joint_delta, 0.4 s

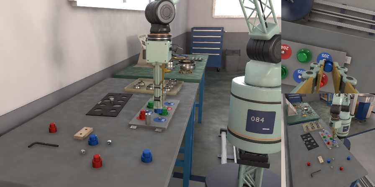R joints 43 28 122 1 29 41, 490 -425 893, 2 0 -100, 100 9 2, 22. Torso joints 37. Base. Camera 1432 -188 1218, -91 -30 -29, -31 95 -1

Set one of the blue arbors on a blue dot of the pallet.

R503514513488480508478 B500500500
